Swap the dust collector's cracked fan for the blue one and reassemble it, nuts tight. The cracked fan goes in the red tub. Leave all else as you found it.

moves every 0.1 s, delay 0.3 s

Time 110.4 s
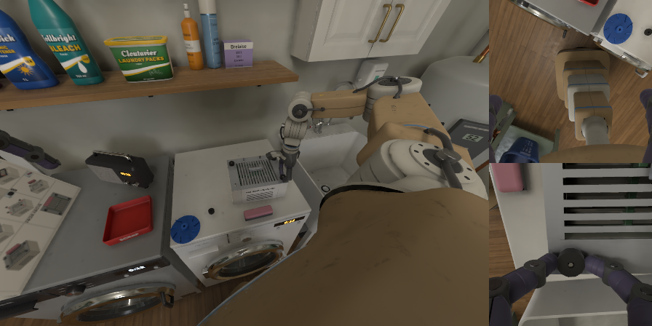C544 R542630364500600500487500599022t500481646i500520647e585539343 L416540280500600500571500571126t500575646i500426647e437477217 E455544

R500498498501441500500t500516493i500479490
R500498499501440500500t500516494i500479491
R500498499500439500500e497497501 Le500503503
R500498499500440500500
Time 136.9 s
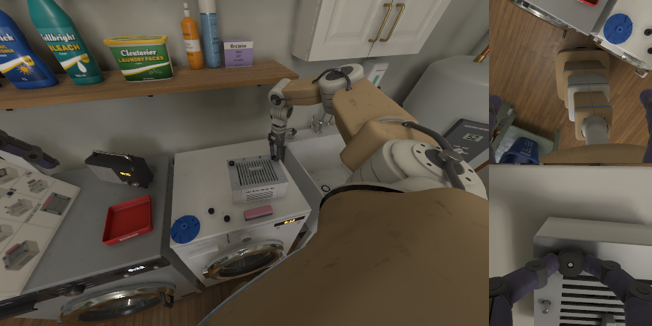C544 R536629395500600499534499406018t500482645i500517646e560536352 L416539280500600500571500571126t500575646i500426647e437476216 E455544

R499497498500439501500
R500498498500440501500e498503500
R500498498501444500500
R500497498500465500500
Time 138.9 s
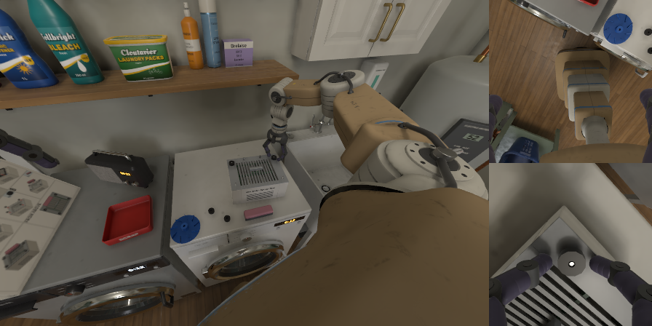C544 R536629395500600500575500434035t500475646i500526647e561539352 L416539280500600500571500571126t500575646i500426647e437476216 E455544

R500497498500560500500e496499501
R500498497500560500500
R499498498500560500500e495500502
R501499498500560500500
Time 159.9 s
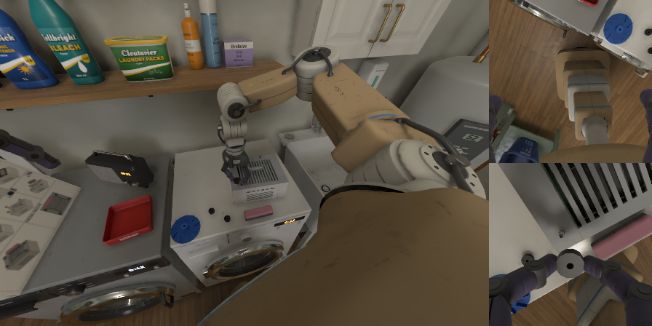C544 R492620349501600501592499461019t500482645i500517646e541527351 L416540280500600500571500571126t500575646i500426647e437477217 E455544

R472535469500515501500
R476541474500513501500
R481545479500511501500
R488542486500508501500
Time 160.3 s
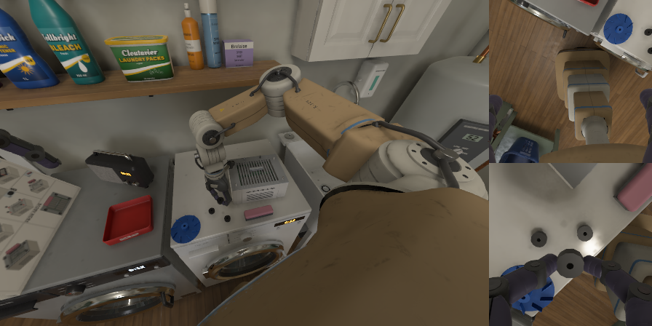C544 R477632334501600500579499438019t500482645i500517646e523536348 L416540280500600500571500571126t500575646i500426647e438477217 E455544

R494537492500505501500
R498526497501502501500
R500517499
R501507500
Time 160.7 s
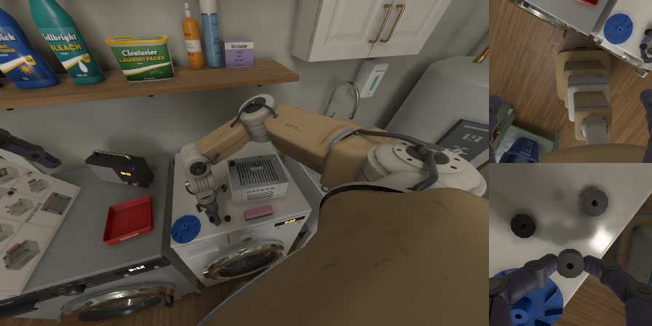C544 R470651326501600500569499427019t500482645i500517646e512550341 L416540280500600500571500571126t500575646i500426647e438477217 E455544

hold
hold
Rt500508497i500489496
Rt500501500i500500501
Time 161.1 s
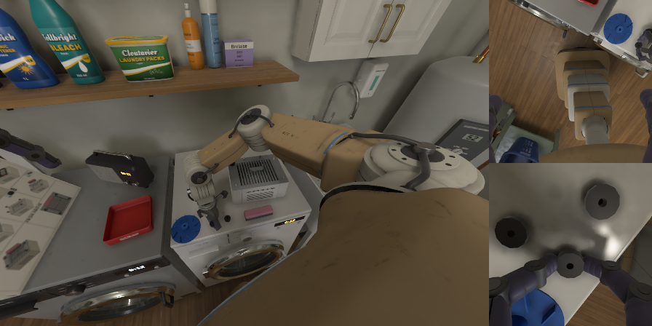C544 R469657326500600500568500427019t500481645i500517646e510556339 L416540280500600500571500571126t500575646i500426647e438477217 E455544

Rt500498500i500502500
Rt500496500i500504500
Rt500493500i500508500
Rt500492500i500509500
Rt500492501i500510501
Rt500494501i500509501
Rt500495501
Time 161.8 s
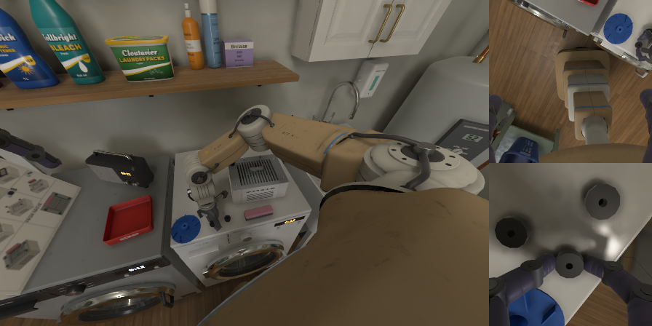C544 R469657326500600500568500427025t500478645i500520646e511556339 L416540280500600500571500571126t500575646i500426647e438477217 E455544

Rt500502500i500497500
R501493499t500509498i500486497
R501481499t500516496i500477494
R501469502500507500500t500515495i500479493
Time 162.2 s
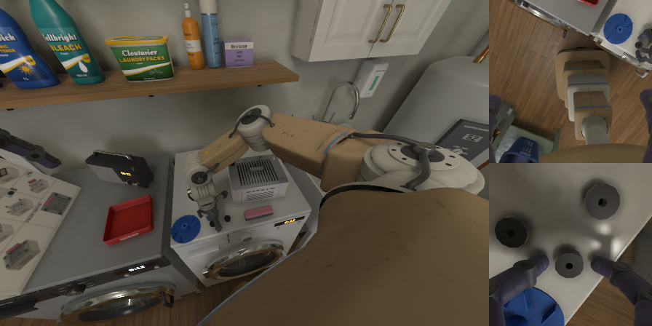C544 R469657326500600500568500427040t500471646i500528646e511556339 L416540280500600500571500571126t500575646i500426647e438477217 E455544

R503461506500519500500t500494502i500510503
R505459512500531500500
R506461518499542499500e511479509
R507465522499549499500e510473508
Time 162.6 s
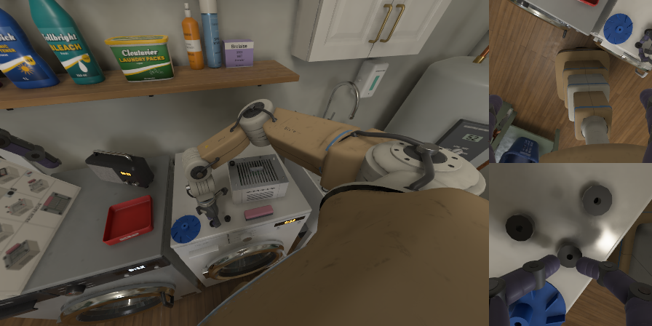C544 R470650326500600501565501424008t500484642i500509641e512552341 L416540280500600500571500571126t500575646i500426647e438477217 E455544

R507470524500551500500e509470505 Le499502503
R508476524500550500500i500501500e510475503
R508479524500550499500e510482504
R508483524500550499500e509488503
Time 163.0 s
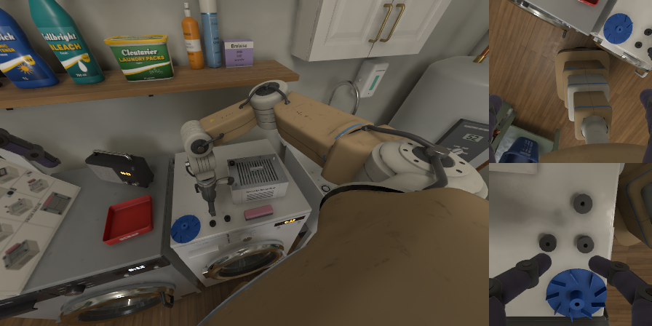C544 R472633334500600500512500401036t500473646i500526647e518541346 L416539280500600500571500571126t500575646i500426647e438477217 E455544

R507484525500551500500e508489502
R507486525500551500500e507492502
R508489524500550500500e507495502
R508489525500551500500e505495501
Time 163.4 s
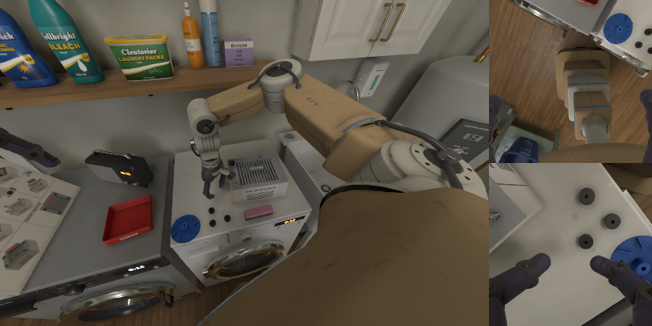C544 R475625345500600500441500419037t500473646i500527647e523532348 L416539280500600500571500571126t500575646i500426647e438477217 E455544

R508491526500550500500e504498501
R509492527500551500500e502503501
R509494526500550499500e499501500
R509495526500550500500e497500499
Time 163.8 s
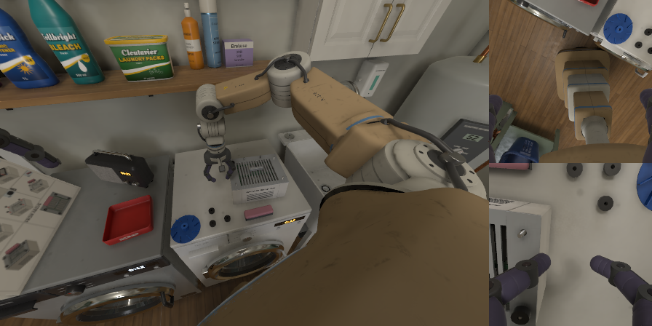C544 R478621356500600500402500482037t500473646i500527647e527529349 L416539280500600500571500571126t500575646i500426647e438477217 E455544

R508496527501551500500
R509498528501551500500
R510501529500550500500
R509503526500543500500
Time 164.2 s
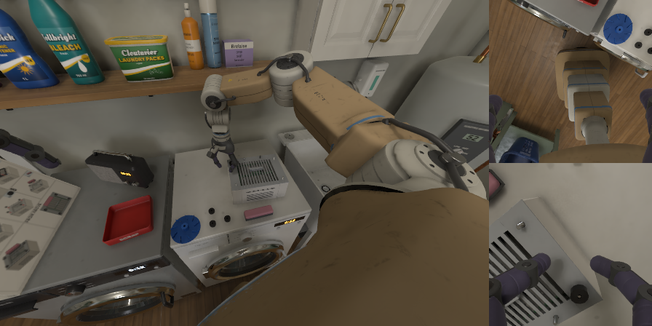C544 R482619368500600499416500555037t500473646i500527647e528529349 L416539280500600500571500571126t500575646i500426647e438477217 E455544

R506504521501534499500
R505504513501522499500
R502501505
hold
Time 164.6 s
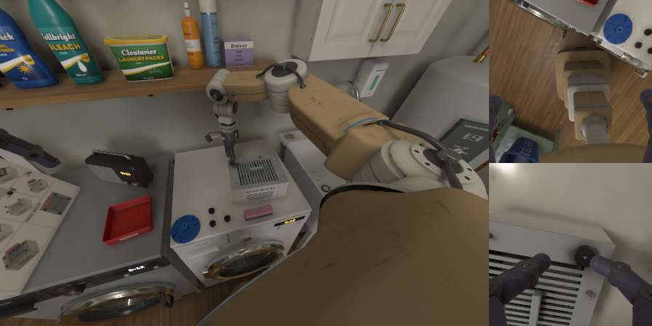C544 R485619381499600499473501596037t500473646i500527647e525534348 L416539280500600500571500571126t500575646i500426647e438476216 E455544

R501498497501500500500
hold
hold
hold
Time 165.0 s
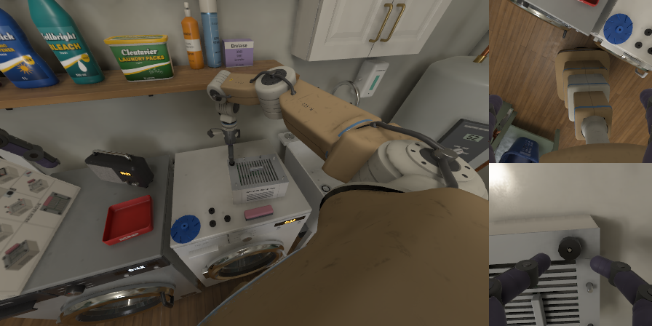C544 R487621386500600499493501600037t500473646i500527647e521537347 L416539280500600500571500571126t500575646i500426647e438476216 E455544

hold
hold
R501498496
hold
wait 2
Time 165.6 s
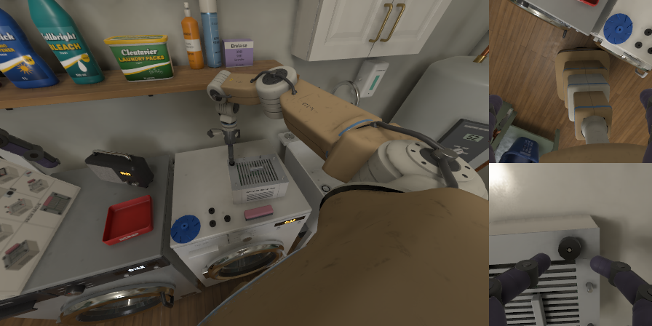C544 R487621386500600500493500600037t500473646i500527647e521536347 L416539280500600500571500571126t500575646i500426647e438477216 E455544

R502507496501506500500
R502517496501510500500
R501519497500508500500
R500515497
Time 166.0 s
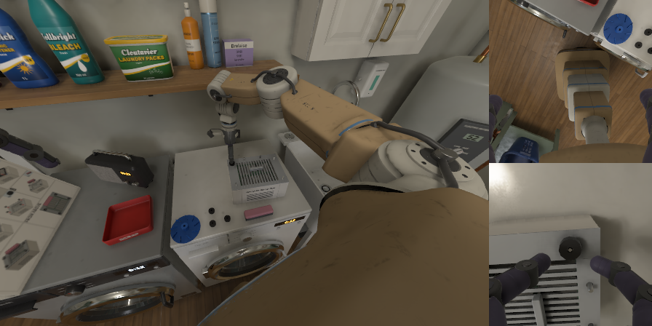C544 R487621385500600500494500600037t500473646i500527647e522536347 L416539280500600500571500571126t500575646i500426647e438476216 E455544

R501508497
hold
hold
R501498497
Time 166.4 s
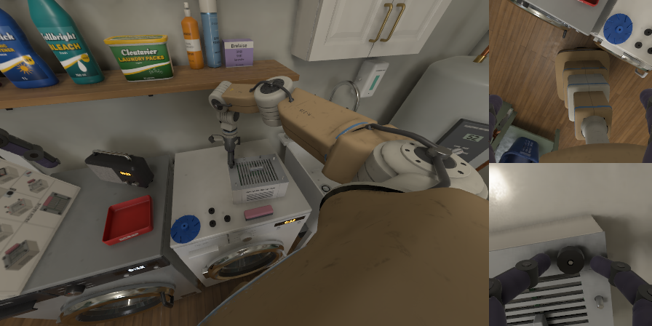C544 R487629385500600500503500600037t500473646i500527647e521542347 L416539280500600500571500571126t500575646i500426647e438476216 E455544

hold
Rt500505500i500495500
hold
R501499497t500505500i500495500
Rt500505500i500495500
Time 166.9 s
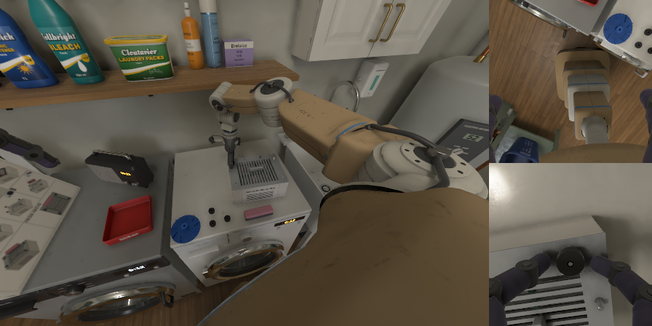C544 R487629385500600500503500600037t500473646i500527647e521542347 L416539280500600500571500571126t500575646i500426647e438476216 E455544

Rt500505500i500495500
Rt500505500i500495500
Rt500501500i500499500
Rt500512495i500483493
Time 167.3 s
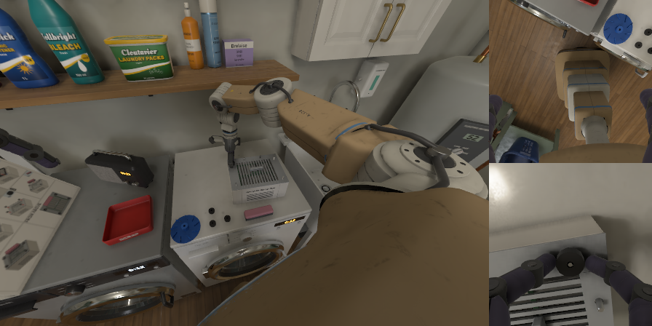C544 R487629385500600500503500600026t500479646i500521647e521542347 L416539280500600500571500571126t500575646i500426647e438476216 E455544

Rt500522489i500468484
Rt500530484i500459475
hold
Rt500529485
hold
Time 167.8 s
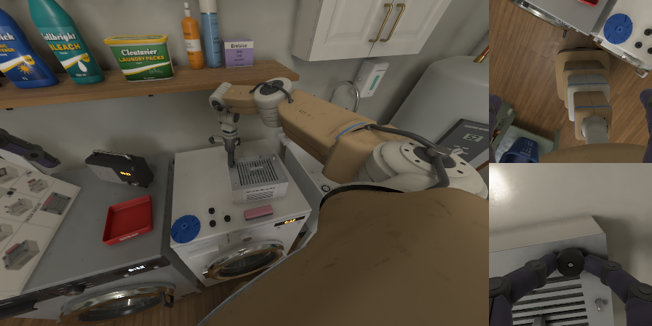C544 R487629385500600500503500600020t500482646i500518646e521542347 L416539280500600500571500571126t500575646i500426647e438477217 E455544

hold
R501497497500496500500
R500497498500475500500
R500497498501453500500e499491500
R501497497501442501500
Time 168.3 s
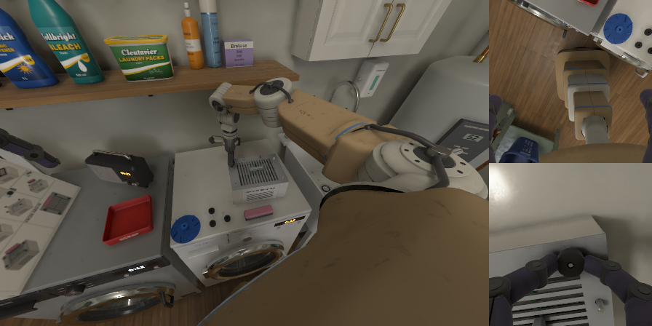C544 R487629385500600500503500600018t500482646i500517646e521542347 L416539280500600500571500571126t500575646i500426647e438476217 E455544

R501497497500439500500
R501497497500439500500e496498499
R500497497500440500500
R501497497500441500500e496502497
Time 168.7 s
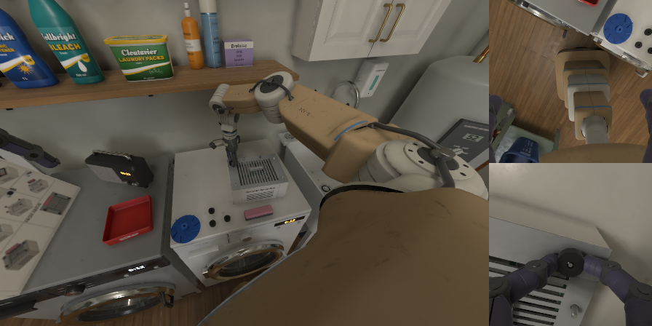C544 R487629385500600500448499586018t500482646i500517646e522539347 L416539280500600500571500571126t500575646i500426647e438477217 E455544

R501497497501441500500
R501497497501441500500e498503500
R501497497500440500500
R501497497500441500500e495505498
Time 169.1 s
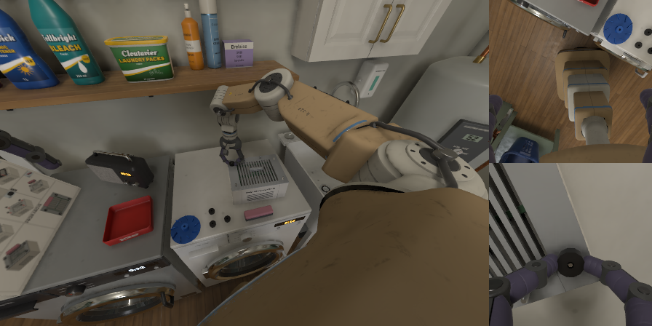C544 R487630385500600500401500512018t500482646i500517646e522538347 L416540280500600500571500571126t500575646i500426647e438476216 E455544

R500497497501440500500
R501497497501441500500e496501499
R501497497501439500500 Le499503504
R501498497500439500500e495502499
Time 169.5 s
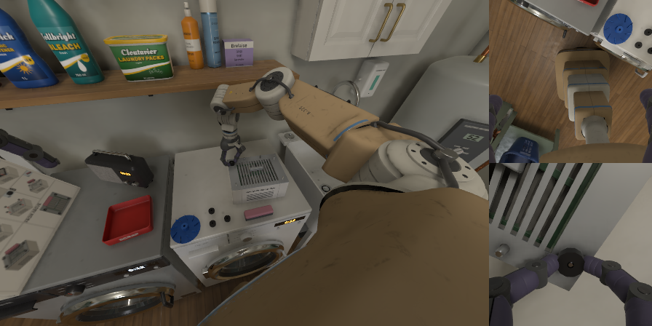C544 R487629385500600500429500430018t500482646i500517646e522538347 L416539280500600500571500571126t500575646i500426647e438476216 E455544

R501497497500441499500e493505496
R501498497501441499500e494504498
R501498497501440500500e497503499
R501497497500439500500
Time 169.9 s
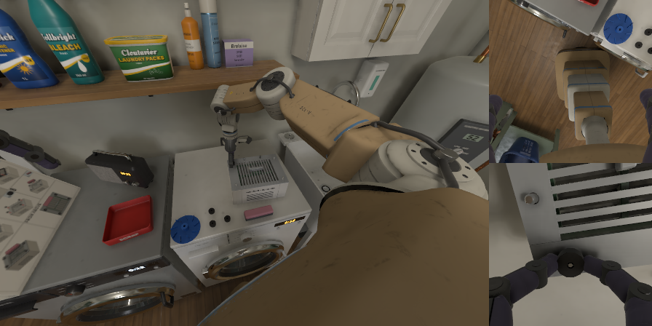C544 R487629385499600500510500401018t500482646i500517646e522538347 L416539280500600500571500571126t500575646i500426647e438476216 E455544

R501497498500441500500e495501497
R501498498501440500500e497503499
R501498497501441500500e498503499
R501498497500440500500
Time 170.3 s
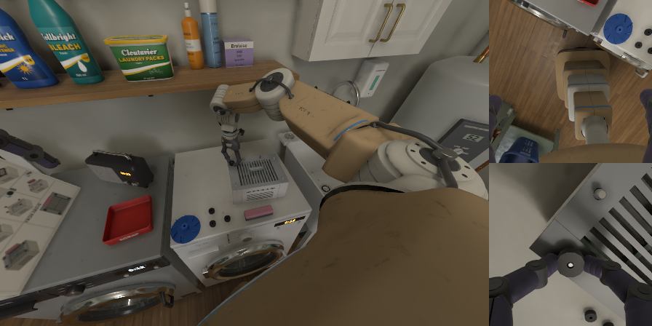C544 R487629385500600500584500445018t500482646i500517646e522538347 L416539280500600500571500571126t500575646i500426647e438476216 E455544

R501498498500444500500
R501498498500465500500
R501497497500487500500
hold
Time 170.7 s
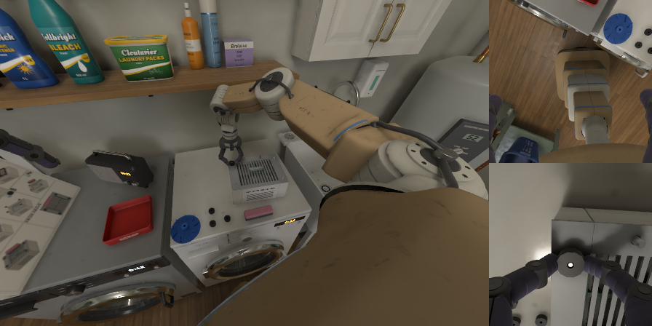C544 R487629385500600500595500531018t500482646i500517646e522537347 L416539280500600500571500571126t500575646i500426647e438476216 E455544

hold
hold
hold
R501497498
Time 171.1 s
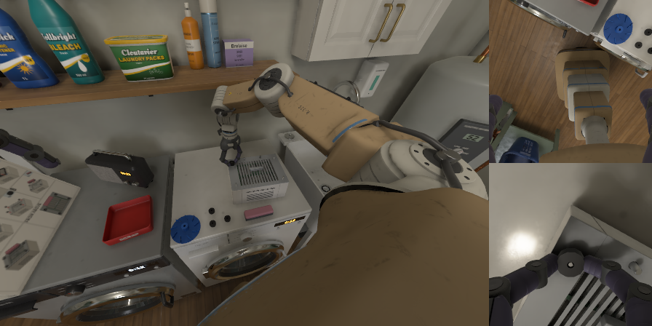C544 R487629385500600500580500560018t500482646i500517646e522536347 L416539280500600500571500571126t500575646i500426647e438476216 E455544

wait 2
Rt500515494i500478491
R501497498501501500500t500499500i500499500
R501497498501502500500t500498500i500502500
R500497498500505500500t500496500i500504500
R500498498500523500500t500495500i500506500
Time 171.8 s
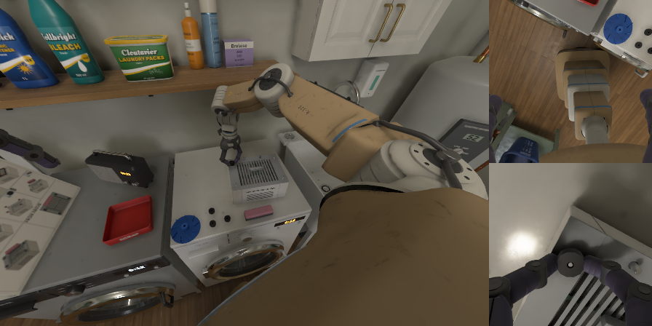C544 R487629385500600500581500559019t500482646i500517646e522536347 L416539280500600500571500571126t500575646i500426647e438476216 E455544

R500498497500544500500t500495500i500506500
R501498497500554500500t500497500i500504500
R501499497500555500500
R501499497500557501500
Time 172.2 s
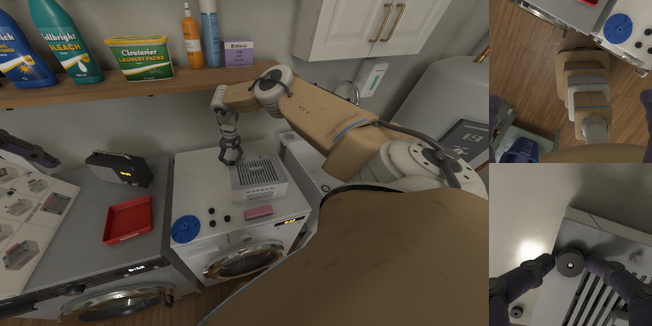C544 R487629386500600500593500537029t500476646i500522646e521536347 L416539280500600500571500571126t500575646i500426647e438476216 E455544

R502498496500557500500
R502498497499557500500
R501498497500557500500e494504497
R501499496500556500500e497500499
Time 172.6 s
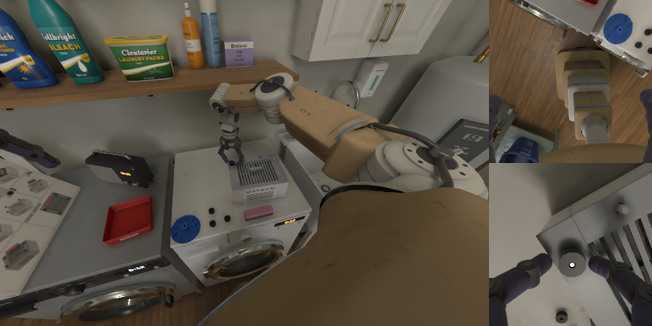C544 R486629386499600501590501455034t500475646i500525646e522540347 L416539280500600500571500571126t500575646i500426647e438476216 E455544

R501498497500557500500e495501498
R501498497500558500500
R501498497500558500500e495502498
R501498496500557500500
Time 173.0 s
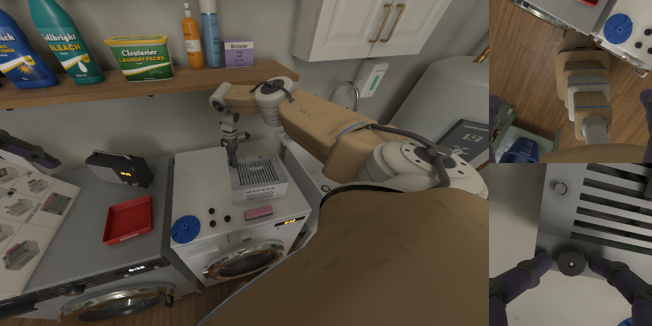C544 R487629386500600500526500403034t500475646i500525646e521542347 L416540280500600500571500571126t500575646i500426647e438477216 E455544

R501498497500556500500e495501497
R502499496499557500500e495499498
R501497497500557501500e498499500
R501498497500558500500e497502498
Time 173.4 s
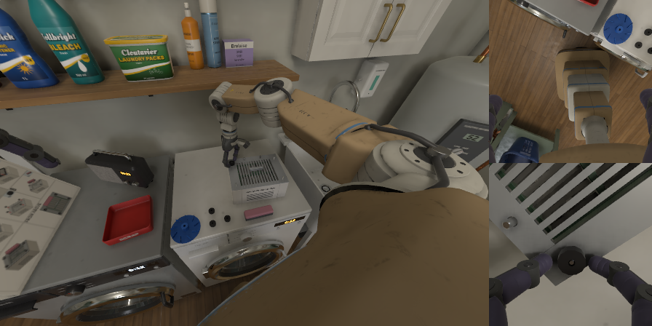C544 R486629386500600501443500418034t500475646i500525646e521542347 L416539280500600500571500571126t500575646i500426647e438476216 E455544

R502498497500558500500 Le500503504
R501498497500556500500e495502497
R501498497500557501500
R501499496500558500500e496503498
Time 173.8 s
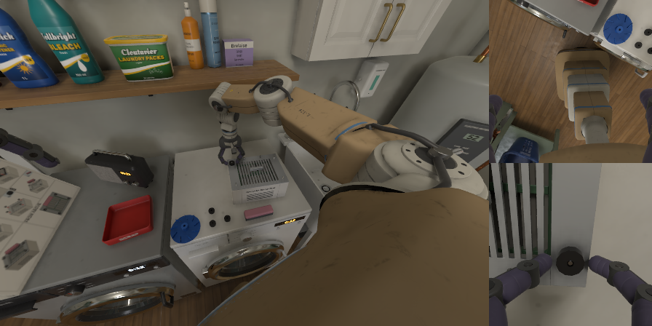C544 R487628386500600500401500489034t500475646i500525646e521541347 L416539280500600500571500571126t500575646i500426647e438476217 E455544

R502498497500557500500e497500498
R501497497500558500500e496500497
R501498497500553501500
R501499497500533500500e496501498
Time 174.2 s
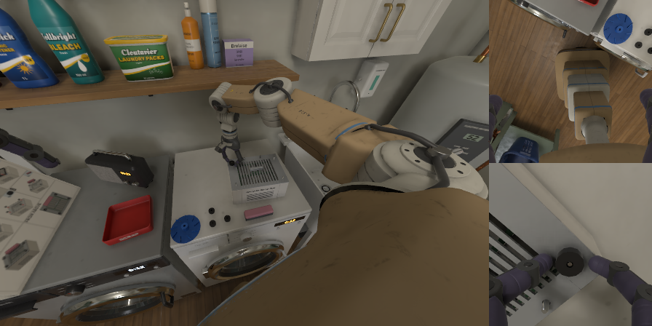C544 R487629386500600500427500568034t500475646i500525646e521542347 L416539280500600500571500571126t500575646i500426647e438476216 E455544

R502498497500512500500
hold
hold
R501498496500500500500t500505500i500495500
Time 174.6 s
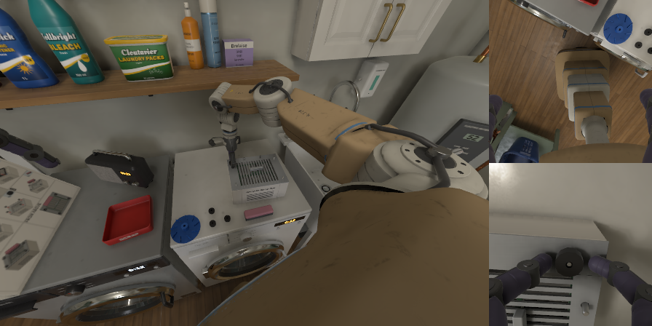C544 R487629386500600500479500598034t500475646i500525646e520542347 L416539280500600500571500571126t500575646i500426647e438476216 E455544

R501499496
Rt500505500
Rt500505500i500495500
Rt500501500i500495500
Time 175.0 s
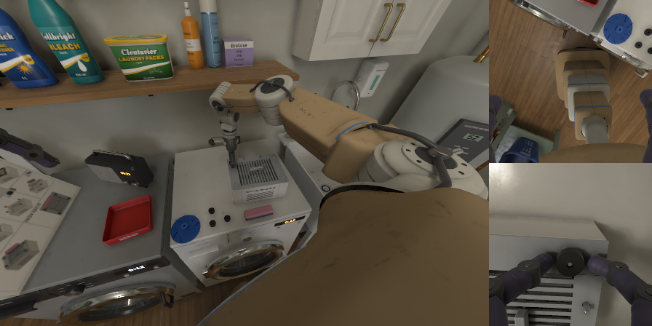C544 R487629385500600500480500598030t500477646i500523646e521541347 L416539280500600500571500571126t500575646i500426647e438476216 E455544

R501498497500496500500t500503499i500497499
R501498497500476500500t500508497i500488496
R501498497501455500500t500514495i500481492
R501498497501444500500t500515494i500478491
R501498497500443500500t500516494i500478491
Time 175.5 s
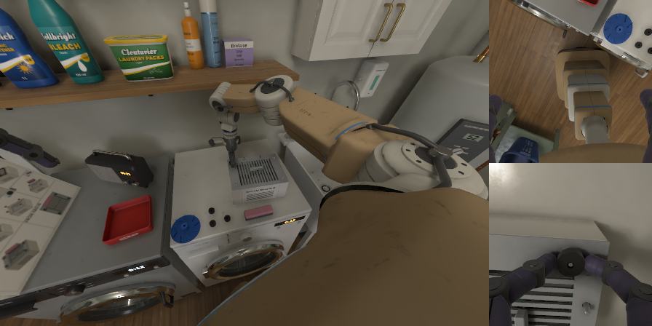C544 R487629385500600500477500597024t500479646i500520647e521541347 L416539280500600500571500571126t500575646i500426647e438476216 E455544

R501497497500442500500
R501497497500442500500e495500498
R501498498500442500500
R500498497501443500500e496503499
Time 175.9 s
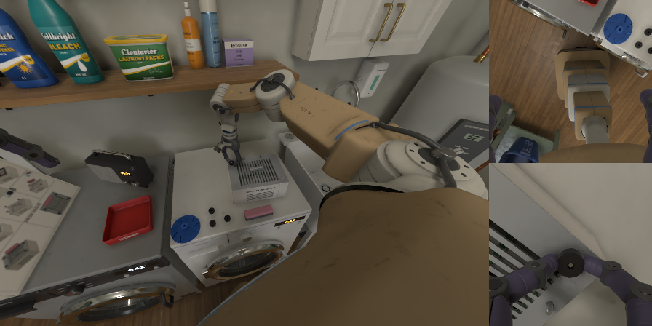C544 R487629385500600500417500555019t500482646i500518646e522538347 L416539280500600500571500571126t500575646i500426647e438476216 E455544

R500497497501443500500
R501498497500443500500e496503498
R500498497500441500500
R500498497500441500500e494503498
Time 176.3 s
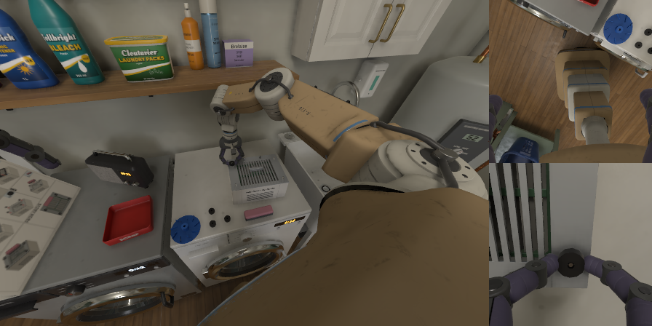C544 R487629385500600500404500472019t500482646i500518646e522538347 L416540280500600500571500571126t500575646i500426647e438476216 E455544

R501498497501442500500e496504499
R501498497501443500500e496504499 Le500503504
R501498497500441500500
R501498497500442500500e496502498
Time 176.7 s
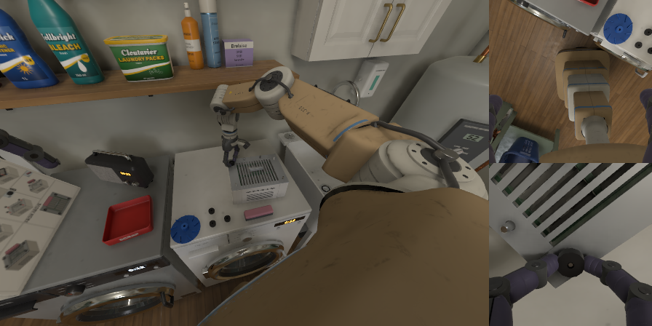C544 R487629385500600500459500409019t500482646i500518646e522538347 L416539280500600500571500571126t500575646i500426647e438476216 E455544

R501498497501443500500e497505499
R501498497501442500500
R501498497500442500500e495502498
R501498497500442500500e495505499
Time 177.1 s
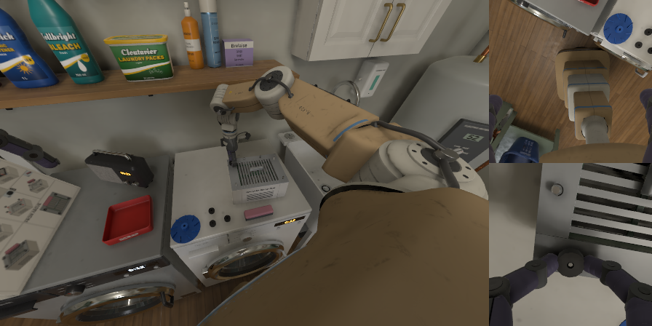C544 R487629385500600500543500410019t500482646i500518646e522537347 L416539280500600500571500571126t500575646i500426647e438476216 E455544

R501498497500442500500
R501498497501442500500e497502499
R501498497501442500500
R501498497500447500500
